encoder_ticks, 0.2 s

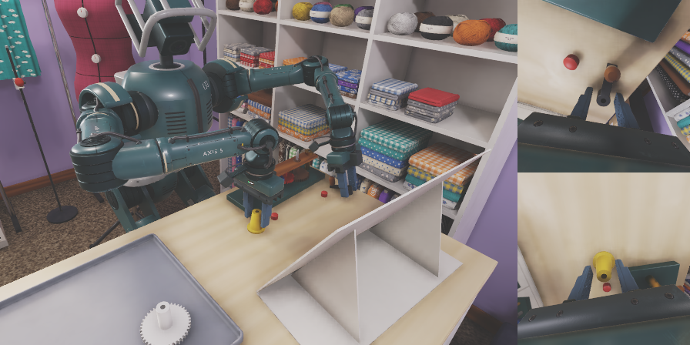R joints 98 32 -91 96 97 -92 -23, 472 -116 35, 0 0 -100, -100 6 0, 42. L joints 107 36 -110 90 89 -66 -128, 577 171 17, 33 -4 -94, 5 100 -2, 40. Torso joints 278. Base. Camera 843 -605 520, -52 69 -51, 78 62 4
3158,2413,1012,3135,3151,999,1788,42,3261,2453,792,3067,3062,1293,590,40,278,0,0,2048

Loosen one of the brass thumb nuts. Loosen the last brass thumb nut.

3159,2412,1013,3134,3151,999,1789,45,3262,2454,792,3068,3061,1293,592,41,278,0,0,2048
